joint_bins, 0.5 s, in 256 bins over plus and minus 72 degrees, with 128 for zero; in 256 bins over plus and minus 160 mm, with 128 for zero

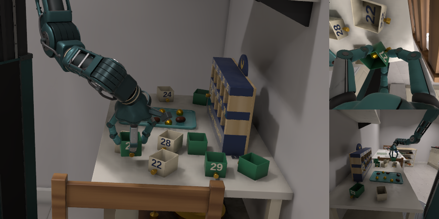R joints 24 21 71 49 -100 97, 460 -63 81, -12 20 -97, -39 -91 -14, 47, tips 0 -39 152, 16 9 147, -33 19 152. Torso joints 845. Base. Camera 1025 -971 583, -43 83 -35, 87 48 7

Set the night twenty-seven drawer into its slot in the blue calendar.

93 135 126 128 113 112 55 128 128 128 128 128 128 128 128 128 128 128 128 128
